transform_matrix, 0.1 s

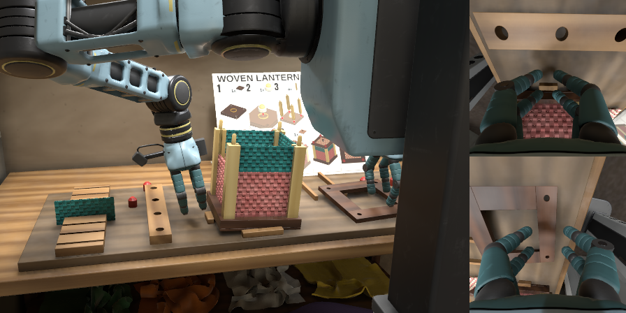R 350 -113 69, 2 0 -100, -98 -19 -2, 46, tips 19 -31 131, 19 31 131, -19 31 131, -19 -31 131. L 374 288 61, 0 -18 -98, 100 7 -1, 15, tips 18 16 131, 19 -15 131, -19 -15 131, -19 16 131. Base. Camera -502 333 414, 95 -14 -28, -15 -99 0
right matrix: 0.187 -0.982 0.023 0.350 -0.982 -0.187 0.002 -0.113 0.003 -0.023 -1.000 0.069; gripper: 0.046; thumb: 0.019 -0.031 0.131; index: 0.019 0.031 0.131; middle: -0.019 0.031 0.131; ring: -0.019 -0.031 0.131
left matrix: -0.071 0.997 0.005 0.374 0.981 0.070 -0.180 0.288 -0.180 -0.008 -0.984 0.061; gripper: 0.015; thumb: 0.018 0.016 0.131; index: 0.019 -0.015 0.131; middle: -0.019 -0.015 0.131; ring: -0.019 0.016 0.131
base: 0.000 0.000 0.000

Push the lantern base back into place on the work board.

right matrix: 0.187 -0.982 0.022 0.350 -0.982 -0.187 0.002 -0.113 0.002 -0.022 -1.000 0.069
left matrix: -0.071 0.997 0.011 0.374 0.981 0.072 -0.179 0.287 -0.180 -0.002 -0.984 0.050
